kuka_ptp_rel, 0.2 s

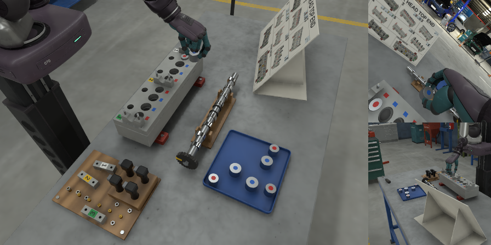R joints -35 35 6 118 69 -21 -46, 447 269 1059, 1 0 -100, 98 19 1, 27, tips 15 26 124, 24 67 125, 6 68 125, -10 43 56, -22 42 51. Torso joints 875. Base. Camera 764 -381 1568, -32 56 -76, 89 45 -5

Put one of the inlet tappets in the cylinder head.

PTP_REL {A1 -4.68, A2 0.60, A3 2.53, A4 1.86, A5 2.41, A6 -4.73, A7 3.13}
GRIP(12.0)
